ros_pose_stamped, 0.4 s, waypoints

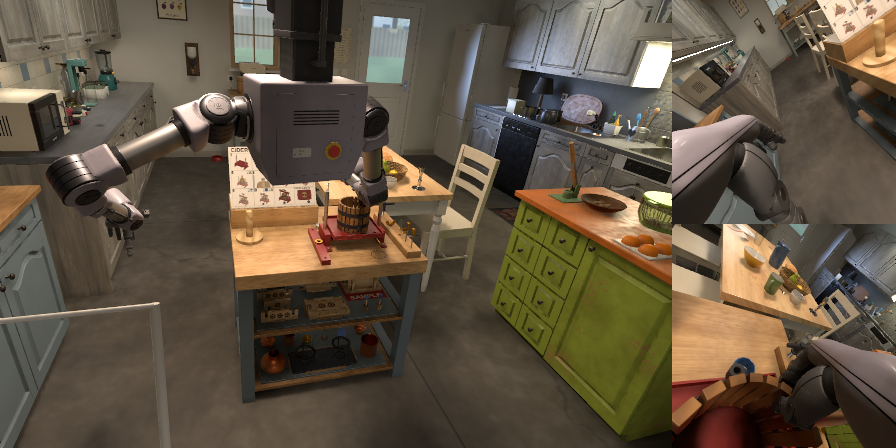R 517 -519 917, -8 0 -100, 62 -78 -5, 3, tips 15 37 124, 21 56 125, 5 54 125, -11 50 121, -29 51 110. L 331 482 951, 0 0 -100, -100 0 0, 96, tips 15 12 123, 26 -105 124, 5 -106 125, -16 -106 122, -40 -102 103. Base. Camera -1023 405 1653, 80 -41 -43, -43 -90 7
right_pose: {position: {x: 0.5165, y: -0.5190, z: 0.9172}, orientation: {x: -0.944, y: -0.328, z: 0.035, w: 0.015}}
right_gripper: {position: 0.0030}
right_thumb: {thumb_x: 0.0147, thumb_y: 0.0369, thumb_z: 0.1237}
right_index: {index_x: 0.0212, index_y: 0.0561, index_z: 0.1251}
right_middle: {middle_x: 0.0050, middle_y: 0.0537, middle_z: 0.1252}
right_ring: {ring_x: -0.0110, ring_y: 0.0496, ring_z: 0.1213}
right_little: {little_x: -0.0289, little_y: 0.0512, little_z: 0.1095}
left_pose: {position: {x: 0.3310, y: 0.4825, z: 0.9506}, orientation: {x: 0.707, y: -0.707, z: 0.000, w: 0.000}}
left_gripper: {position: 0.0960}
left_thumb: {thumb_x: 0.0150, thumb_y: 0.0120, thumb_z: 0.1231}
left_index: {index_x: 0.0259, index_y: -0.1054, index_z: 0.1244}
left_middle: {middle_x: 0.0050, middle_y: -0.1062, middle_z: 0.1253}
left_ring: {ring_x: -0.0161, ring_y: -0.1063, ring_z: 0.1217}
left_little: {little_x: -0.0397, little_y: -0.1020, little_z: 0.1032}
base: {forward: 0.0000, left: 0.0000, turn_left: 0.000}

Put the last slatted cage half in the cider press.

right_pose: {position: {x: 0.5171, y: -0.5193, z: 0.9162}, orientation: {x: -0.944, y: -0.328, z: 0.035, w: 0.015}}
right_gripper: {position: 0.0067}
right_thumb: {thumb_x: 0.0149, thumb_y: 0.0346, thumb_z: 0.1234}
right_index: {index_x: 0.0212, index_y: 0.0572, index_z: 0.1251}
right_middle: {middle_x: 0.0050, middle_y: 0.0562, middle_z: 0.1256}
right_ring: {ring_x: -0.0110, ring_y: 0.0518, ring_z: 0.1215}
right_little: {little_x: -0.0290, little_y: 0.0533, little_z: 0.1095}
left_pose: {position: {x: 0.3311, y: 0.4825, z: 0.9504}, orientation: {x: 0.707, y: -0.707, z: 0.000, w: 0.000}}
base: {forward: -0.0001, left: 0.0001, turn_left: 0.000}
